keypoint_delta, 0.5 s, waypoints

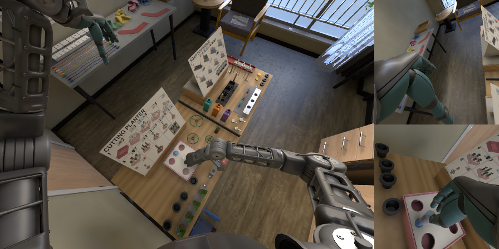R 35 737 89, 0 100 0, -98 0 -19, 16, tips 15 34 125, 25 65 127, 7 64 127, -10 42 60. L -270 293 421, 0 100 0, -1 0 -100, 96, tips 15 12 123, 21 -106 124, 4 -106 125, -13 -107 122. Base. Head -10 66. Camera 894, 0 91 41, 100 0 0

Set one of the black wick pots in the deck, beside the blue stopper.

R484475465551500512448500487t500471499i499523498m500525498r500499506 L500500500 E501500
